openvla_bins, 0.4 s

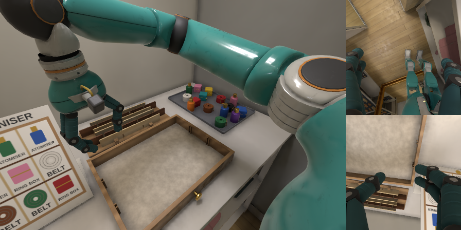R -157 47 346, 7 78 62, -65 51 -57, 50, tips 0 -40 146, 12 27 147, -12 27 147. L -137 386 -72, 2 81 58, -17 -57 80, 126, tips 0 75 145, 12 -74 147, -12 -74 147. Base. Camera 1323, -2 -81 -58

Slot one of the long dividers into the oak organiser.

123 100 158 131 178 161 38 128 141 128 128 122 128 128 122 128 128 128 128 128 128 128 255 128 128 128 128 128 128 128 128 128 128 128 128
